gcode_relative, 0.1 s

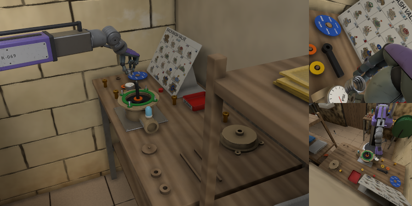R 756 62 176, 1 1 -100, 93 36 1, 23, tips 15 28 122, 24 67 123, 6 66 123, -8 28 65, -17 31 56. Base. Camera 170 -1062 694, 47 73 -49, 83 -56 -4

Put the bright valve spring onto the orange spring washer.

G91 G1 X-6.0 Y-22.7 Z10.4 A0.2 B-0.2 C0.4 S8.9
